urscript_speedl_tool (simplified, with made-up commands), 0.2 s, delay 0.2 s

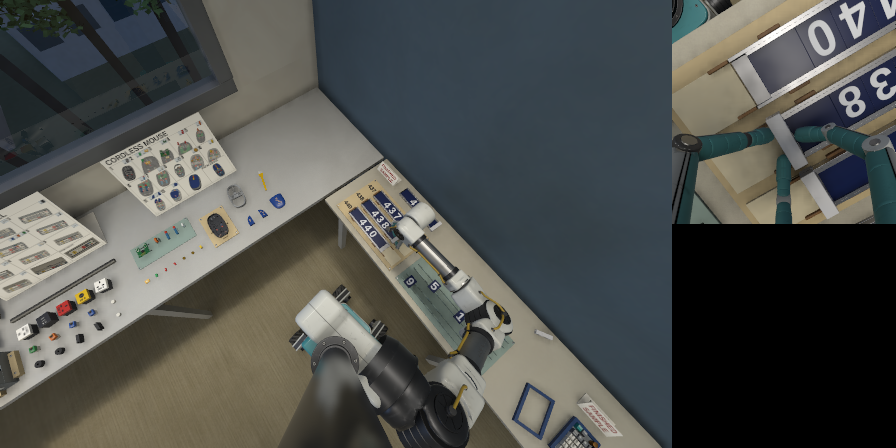R 269 1128 369, -4 100 6, 41 -4 91, 25, tips 0 -18 199, 17 10 199, -16 9 199. Base. Camera 1144, 0 93 36, 100 0 0

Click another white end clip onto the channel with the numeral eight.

speedl(in_tool([0.000, 0.000, 0.000, 0.00, 0.00, 0.00]), a=5)
rq_move(255)
set_thumb([0.000, 0.027, -0.006])
set_index([-0.038, -0.023, -0.010])
set_middle([0.031, -0.019, -0.010])
set_base([0.000, 0.000, 0.00])
